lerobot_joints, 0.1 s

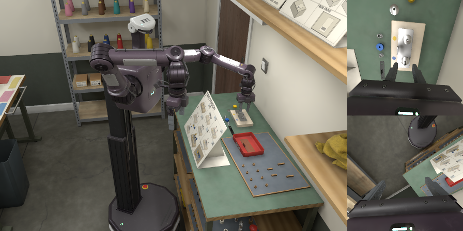R joints -1 146 17 104 -84 57 117, 396 -348 496, 0 0 -100, 0 100 0, 110. L joints 84 47 -105 49 -73 9 32, 566 462 104, 0 0 -100, 88 48 0, 38. Torso joints 843. Base. Camera 792 -1378 1238, -31 78 -55, 93 36 -1
{"right_j1.pos": -0.7, "right_j2.pos": 146.1, "right_j3.pos": 16.9, "right_j4.pos": 104.0, "right_j5.pos": -83.9, "right_j6.pos": 57.3, "right_j7.pos": 116.8, "right_grip.pos": 100, "left_j1.pos": 84.3, "left_j2.pos": 47.4, "left_j3.pos": -104.6, "left_j4.pos": 49.0, "left_j5.pos": -73.0, "left_j6.pos": 9.2, "left_j7.pos": 31.8, "left_grip.pos": 35, "t1.pos": 843.4, "forward.pos": 0.0, "left.pos": 0.0, "turn_left.pos": 0.0}

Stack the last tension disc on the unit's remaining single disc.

{"right_j1.pos": -0.7, "right_j2.pos": 146.2, "right_j3.pos": 16.9, "right_j4.pos": 104.0, "right_j5.pos": -83.9, "right_j6.pos": 57.4, "right_j7.pos": 116.9, "right_grip.pos": 100, "left_j1.pos": 85.6, "left_j2.pos": 53.7, "left_j3.pos": -104.1, "left_j4.pos": 54.7, "left_j5.pos": -74.1, "left_j6.pos": 8.0, "left_j7.pos": 30.9, "left_grip.pos": 36, "t1.pos": 843.3, "forward.pos": 0.0, "left.pos": -0.1, "turn_left.pos": 0.0}
